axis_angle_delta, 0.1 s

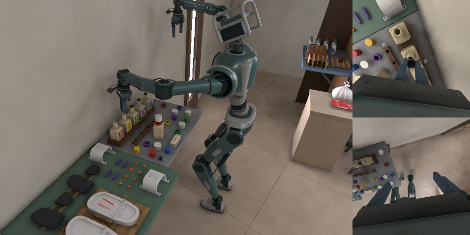R 505 -237 463, 0 0 -100, 0 -100 0, 110. L 564 402 189, 9 12 -99, 80 -60 0, 20. Base. Camera -225 1368 985, 34 -74 -58, -91 -42 1

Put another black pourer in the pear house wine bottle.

left position: 0.0 0.0 -0.2; gripper: 0.0
base: 0.0 0.0 0.0
